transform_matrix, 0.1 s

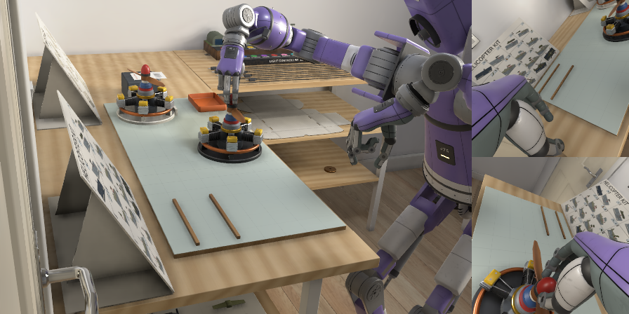R 383 -454 168, -1 0 -100, 76 65 -1, 20, tips 16 29 124, 24 64 125, 6 65 125, -10 41 63. L 462 70 214, 0 0 -100, -65 76 0, 18, tips 15 -25 125, 15 -70 126, 6 -44 74, -10 -40 66. Base. Camera 1300 679 675, -58 -70 -43, -79 62 6
right matrix: -0.648 0.762 -0.013 0.383 0.762 0.648 -0.002 -0.454 0.007 -0.012 -1.000 0.168; gripper: 0.020; thumb: 0.016 0.029 0.124; index: 0.024 0.064 0.125; middle: 0.006 0.065 0.125; ring: -0.010 0.041 0.063
left matrix: -0.760 -0.649 -0.002 0.462 -0.649 0.760 -0.003 0.070 0.003 -0.001 -1.000 0.214; gripper: 0.018; thumb: 0.015 -0.025 0.125; index: 0.015 -0.070 0.126; middle: 0.006 -0.044 0.074; ring: -0.010 -0.040 0.066
base: 0.000 0.000 0.000

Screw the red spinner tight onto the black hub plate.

right matrix: -0.209 0.978 -0.002 0.385 0.978 0.209 0.006 -0.454 0.006 -0.001 -1.000 0.168; gripper: 0.005; thumb: 0.017 0.050 0.117; index: 0.022 0.053 0.122; middle: 0.005 0.055 0.121; ring: -0.010 0.041 0.061
left matrix: -0.760 -0.650 -0.002 0.462 -0.650 0.760 -0.002 0.070 0.003 0.000 -1.000 0.214; gripper: 0.017; middle: 0.006 -0.043 0.074; ring: -0.010 -0.040 0.065
